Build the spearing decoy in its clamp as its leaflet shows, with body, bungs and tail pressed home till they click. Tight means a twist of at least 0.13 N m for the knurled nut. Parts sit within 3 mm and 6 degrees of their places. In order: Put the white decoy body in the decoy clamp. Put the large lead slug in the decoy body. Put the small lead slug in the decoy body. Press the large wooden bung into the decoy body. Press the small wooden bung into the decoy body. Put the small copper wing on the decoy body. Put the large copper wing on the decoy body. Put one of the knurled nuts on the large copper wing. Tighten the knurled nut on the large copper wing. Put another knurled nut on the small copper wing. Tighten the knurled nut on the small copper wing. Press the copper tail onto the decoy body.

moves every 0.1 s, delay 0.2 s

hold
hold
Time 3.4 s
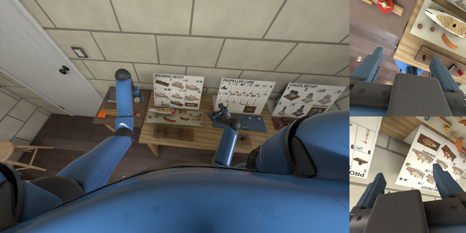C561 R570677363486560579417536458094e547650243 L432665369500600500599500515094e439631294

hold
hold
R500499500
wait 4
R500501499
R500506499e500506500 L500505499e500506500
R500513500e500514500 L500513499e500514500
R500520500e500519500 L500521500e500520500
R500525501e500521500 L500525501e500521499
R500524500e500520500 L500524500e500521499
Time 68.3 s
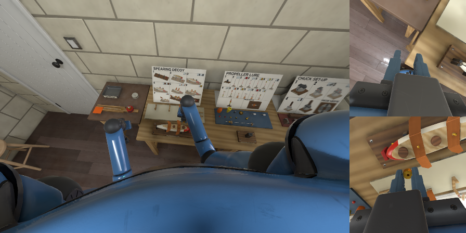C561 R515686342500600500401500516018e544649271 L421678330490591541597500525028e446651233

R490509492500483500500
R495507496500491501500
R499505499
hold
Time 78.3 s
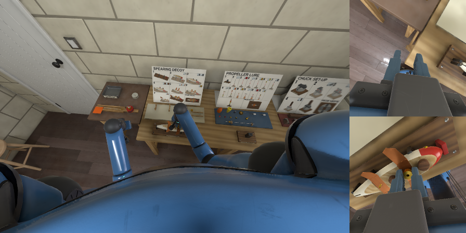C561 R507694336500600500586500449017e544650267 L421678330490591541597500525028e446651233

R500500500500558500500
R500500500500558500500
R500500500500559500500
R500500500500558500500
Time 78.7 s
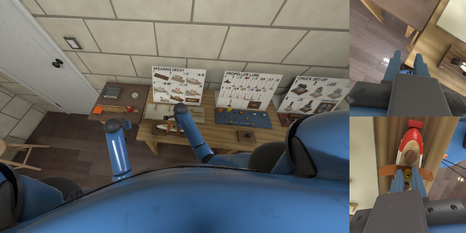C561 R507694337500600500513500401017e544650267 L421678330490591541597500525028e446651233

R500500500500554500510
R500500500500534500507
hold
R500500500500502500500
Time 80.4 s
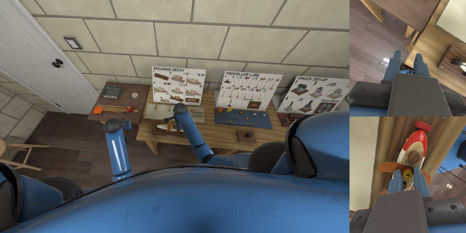C561 R507694336500600500551500414024e544650267 L421678330490591541597500525028e446651233

R500500500500442500500
R501500500500442500500
R501500500500442500500
R500500500500442500500
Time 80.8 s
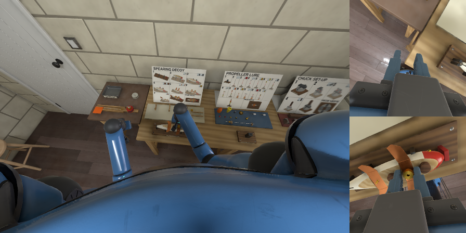C561 R507694337500600500599500486024e544650267 L421678330490591541597500525028e446651233

R500500500500441500500
R500499500500442500500
R500499500500442500500
R500500500501441500500
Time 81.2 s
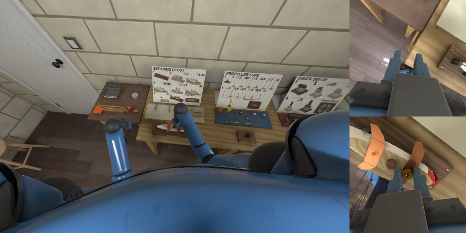C561 R508694337500600500573500569024e544650267 L421678330490591541597500525028e446651233

R500500500501442500500
R500500499500442499500
R500500500500442499500
R500500500500442500500
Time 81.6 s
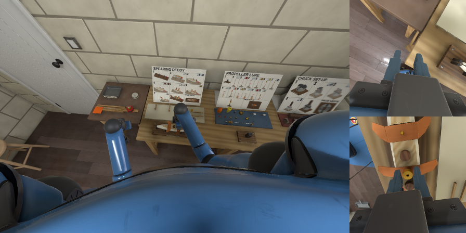C561 R508694337500600500492500600024e544650267 L421678330490591541597500525028e446651233

R500499500500441500500
R500499500500442500500
R500500500500446500476
R500500500500467500500
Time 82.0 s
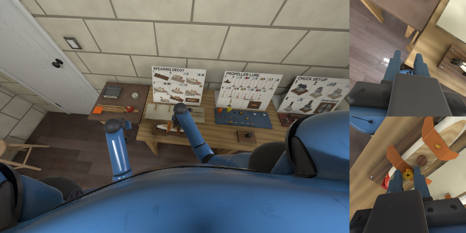C561 R508694337500600500417500556024e544650267 L421678330490591541597500525028e446651233

R500500500500488500500
hold
hold
hold
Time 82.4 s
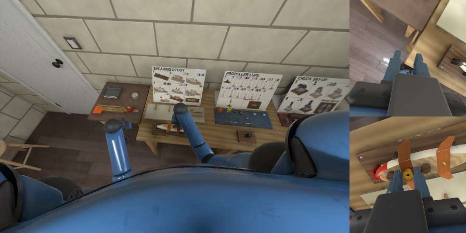C561 R507694337500600500402500518022e544650267 L421678330490591541597500525028e446651233

hold
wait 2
R500499499500525500500
R500499499500550500500
R500499500500558500500
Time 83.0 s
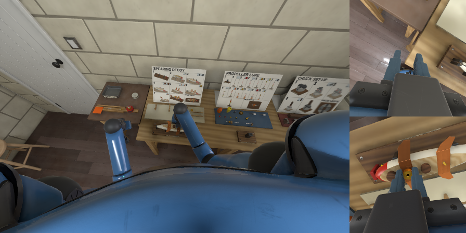C561 R508694337500600500402500518018e544650267 L421678330490591541597500525028e446651233

R500499500500558500500
R500499500500558500500
R500499500500558500500
R500499500500559500500
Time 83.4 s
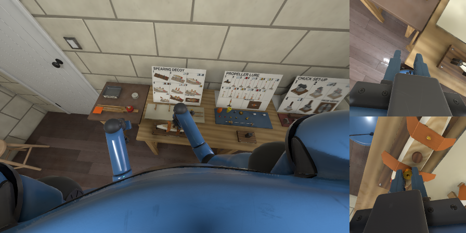C561 R508694337500600500456500590018e544650267 L421678330490591541597500525028e446651233

R500499500500559500500
R500499500500558500500
R500499500500558500500
R500499500500559500500
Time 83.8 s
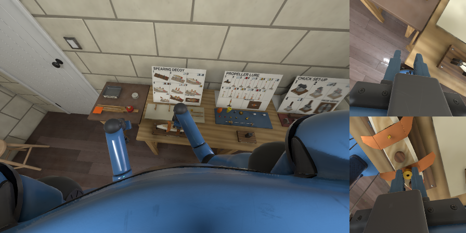C561 R508694336500600500542500591018e544650267 L421678330490591541597500525028e446651233

R500499500500558500500
R500499500500558500500
R500499500500559500500
R500499500500559500500
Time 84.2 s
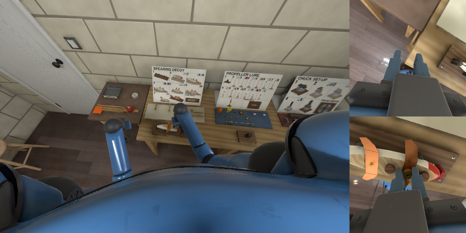C561 R508694336500600500597500524018e544650267 L421678330490591541597500525028e446651233

R500499500500558500500
R500499500500558500500
R500499500500558500500
R500499500501559500500
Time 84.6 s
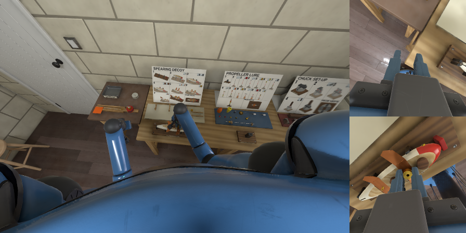C561 R507694336500600500579500439018e544650267 L421678330490591541597500525028e446651233

R500499500501559500500
R500499500500558500500
R500499500500558500500
R501499500500558500500
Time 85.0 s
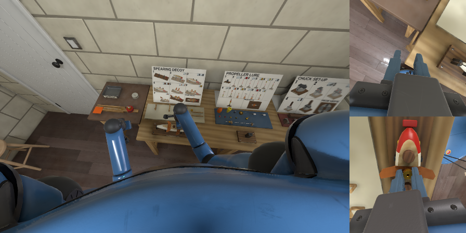C561 R507694336500600500502500400018e544650267 L421678330490591541597500525028e446651233

R500499500500554500510
R500499500500534500506
hold
R501499499500502500500
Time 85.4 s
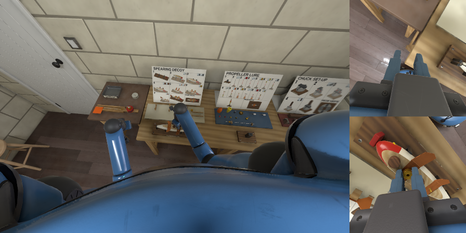C561 R507694337500600500429500430019e544650267 L421678330490591541597500525028e446651233

hold
R500500500
hold
hold
hold
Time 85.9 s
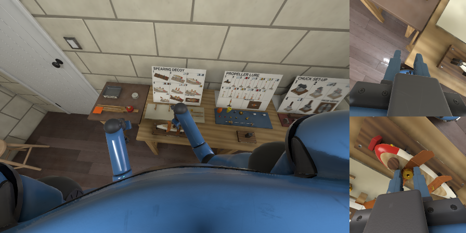C561 R508694337500600500425500434024e544650267 L421678330490591541597500525028e446651233

R500500500500475500500
R500500500500450500500
R500500500501442500500
R500500499500442500500
R500499499500442500500
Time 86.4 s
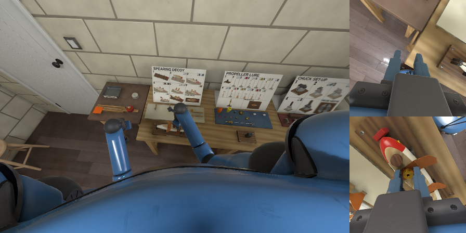C561 R507694337500600500455500411024e544650267 L421678330490591541597500525028e446651233

R500499500500441500500
R500500500500442500500
R500500500500442500500
R500500500500442500500
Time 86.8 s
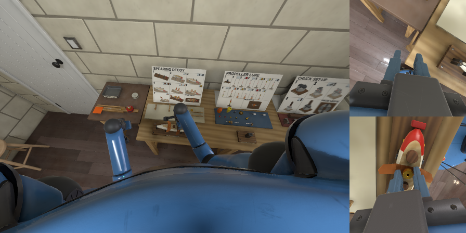C561 R507694337500600500542500409024e544650267 L421678330490591541597500525028e446651233

R500500500500442500500
R500500500500441500500
R500499500500441500500
R500499500500442500500
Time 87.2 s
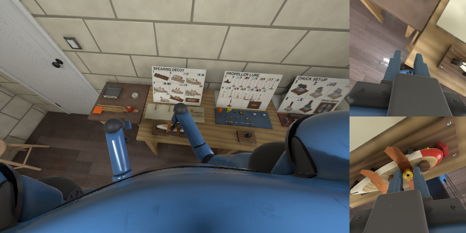C561 R507694337500600500597500475024e544650267 L421678330490591541597500525028e446651233

R500500500500442500500
R500500500500442499500
R500500500501442500500
R500500500500441500500
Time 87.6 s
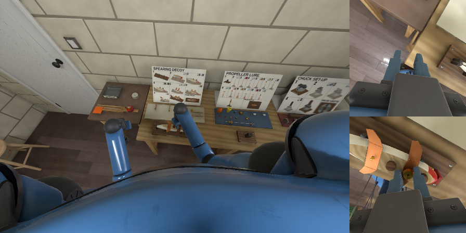C561 R507694337500600500580501560024e544650267 L421678330490591541597500525028e446651233

R501500499500442500500
R500499500500442500500
R500499500500442500500
R500500500501442500500
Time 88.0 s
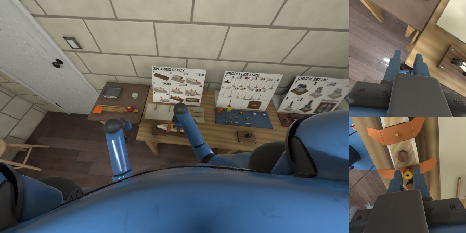C561 R508694337500600500503500600024e544650267 L421678330490591541597500525028e446651233

R500500500501441500500
R500500500500442500500
R500500500500447500476
R500500500500467500500
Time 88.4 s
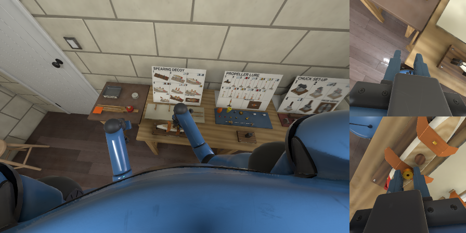C561 R508694337500600500424500565024e544650267 L421678330490591541597500525028e446651233

R500499499500488500500
hold
hold
hold
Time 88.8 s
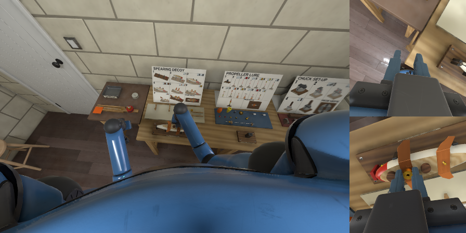C561 R507694337500600500402500518018e544650267 L421678330490591541597500525028e446651233

hold
R500499500500500500500
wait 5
R500498499
hold
hold
R500498499500525500500
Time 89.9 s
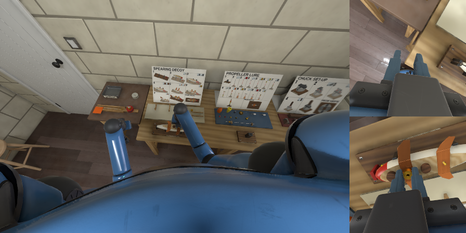C561 R508694336500600500402500518018e544650267 L421678330490591541597500525028e446651233

R500498499500550500500
R500498499500557500500
R500498499500557500500
R500498500500558500500
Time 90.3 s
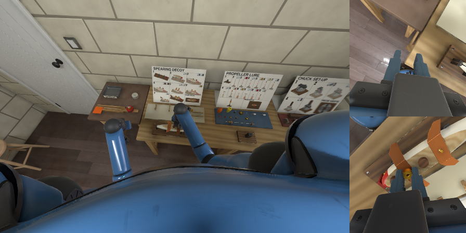C561 R508694336500600500422500562018e544650267 L421678330490591541597500525028e446651233

R500498500500559500500
R500498500500559500500
R500498500500558500500
R500498500500558500500
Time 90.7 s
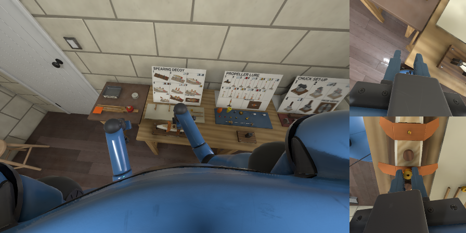C561 R508694336500600500499500600018e544650267 L421678330490591541597500525028e446651233

R500498500500559500500
R500498500500558500500
R500498500500558501500
R500498500500558501500
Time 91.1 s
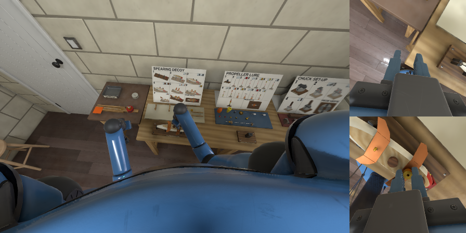C561 R508694336500600500577500563018e544650267 L421678330490591541597500525028e446651233

R500498500500559500500
R500498500500559500500
R500498500500558500500
R500498500500558500500
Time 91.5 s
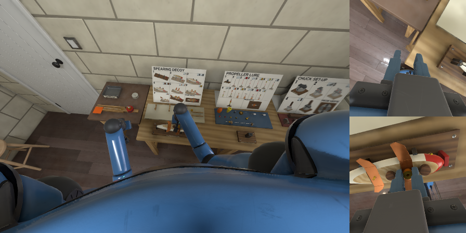C561 R508694336500600500598500479018e544650267 L421678330490591541597500525028e446651233

R500498500500559500500
R500498500500559500500
R500498500500558500500
R500498500500558500500
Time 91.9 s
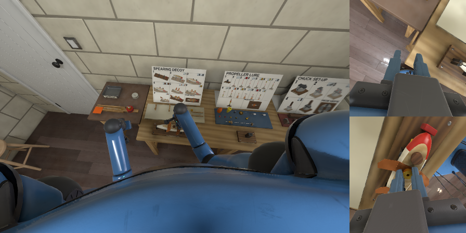C561 R507694336500600500555500416018e544650267 L421678330490591541597500525028e446651233

R500498500500558500500
R500498500500558500500
R500498500500554500510
R500498500500534500506
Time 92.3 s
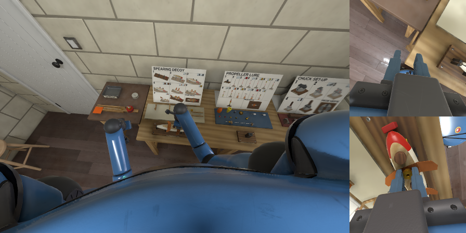C561 R507694336500600500459500409018e544650267 L421678330490591541597500525028e446651233

R500498500500512500500
hold
R501500499
hold
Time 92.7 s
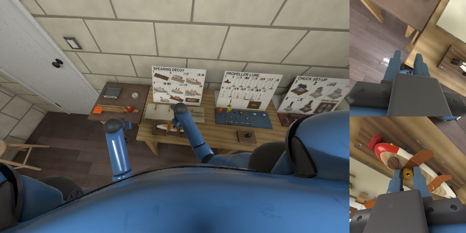C561 R507694337500600500425500433024e544650267 L421678330490591541597500525028e446651233

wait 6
R500500499
hold
R500500500
hold
R500500500500496500500
R500500500500476500500
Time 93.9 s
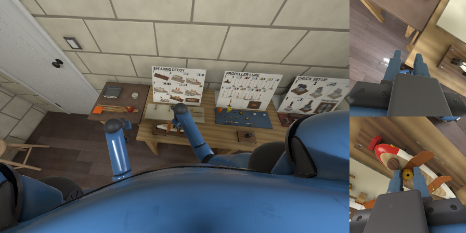C561 R508694336500600500426500433024e544650267 L421678330490591541597500525028e446651233

R500500500500453500500
R500499500500444500500
R500499500500442500500
R500500500500442500500
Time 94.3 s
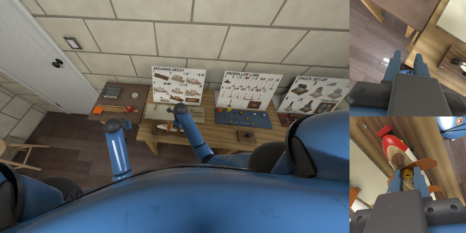C561 R508694336500600500465500406024e544650267 L421678330490591541597500525028e446651233

R500500500500442500500
R500500500500441500500
R500499500500442500500
R500499500500442500500
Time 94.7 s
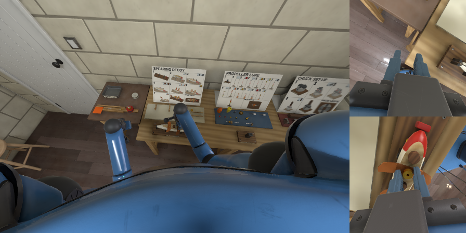C561 R508694336500600500551500414024e544650267 L421678330490591541597500525028e446651233

R500500500500441500500
R500500500500442500500
R500500499500442500500
R500500499500442500500
